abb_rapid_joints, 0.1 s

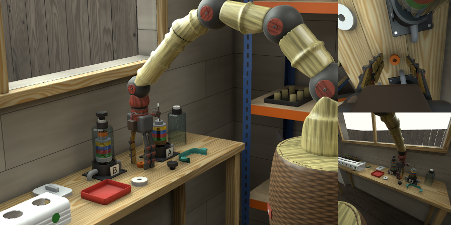R joints 35 43 28 65 0 43 -81, 607 -400 22, 0 0 -100, 72 -70 0, 72. Torso joints 245. Base. Camera 465 1496 695, 2 -97 -25, -100 -1 -2
MoveAbsJ [34.8,43.1,28.1,64.8,0.2,43.4,-80.7], vmax, fine, tool0;
g_MoveTo 71.8;
Set_torso [244.8];
Set_base [0.0,0.0,0.0];

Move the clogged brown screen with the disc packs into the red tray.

MoveAbsJ [34.8,42.8,28.0,64.9,0.2,43.7,-80.6], vmax, fine, tool0;
Set_base [0.0,0.1,0.0];
